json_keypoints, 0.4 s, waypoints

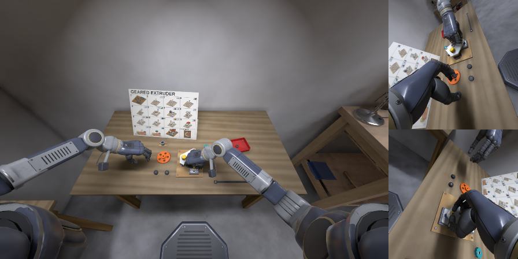R 415 3 55, 0 0 -100, 17 99 0, 3, tips 17 33 107, 19 58 108, 7 45 65, -11 42 57, -22 42 52. L 422 259 127, 0 -1 -100, -35 94 -1, 39, tips 15 -20 124, 23 -74 125, 6 -74 125, -10 -40 66, -22 -39 59. Base. Head 0 50. Camera 110 1 734, 64 0 -77, 0 -100 0
{"right": {"points": [415.1, 2.4, 174.8, 413.3, -8.6, 54.8, 417.2, 14.1, 54.9], "thumb": [17.1, 33.1, 106.9], "index": [18.7, 57.6, 108.1], "middle": [6.8, 44.7, 64.6], "ring": [-10.5, 42.2, 57.3], "little": [-21.9, 41.7, 52.0]}, "left": {"points": [421.8, 260.3, 247.0, 411.7, 287.3, 126.7, 432.3, 231.6, 127.2], "thumb": [14.8, -19.6, 124.5], "index": [23.3, -73.9, 125.5], "middle": [6.4, -74.1, 124.9], "ring": [-9.6, -40.1, 65.7], "little": [-21.6, -38.7, 59.5]}, "base": [0.0, 0.0, 0.000], "head": [0.000, 0.873]}

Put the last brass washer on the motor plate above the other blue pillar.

{"right": {"points": [415.2, 2.2, 168.9, 413.7, -7.3, 48.9, 417.0, 12.5, 49.0], "thumb": [17.2, 36.4, 105.2], "index": [19.4, 53.4, 106.5], "middle": [6.8, 43.8, 64.5], "ring": [-10.7, 42.4, 57.1], "little": [-21.5, 41.7, 51.9]}, "left": {"points": [421.9, 259.5, 247.1, 411.8, 286.5, 126.9, 432.4, 230.9, 127.4], "thumb": [14.6, -20.0, 124.5], "index": [23.2, -74.7, 125.5], "middle": [6.6, -74.4, 125.0], "ring": [-9.6, -40.9, 65.4], "little": [-21.4, -38.7, 59.5]}, "base": [-0.3, 0.0, 0.000]}
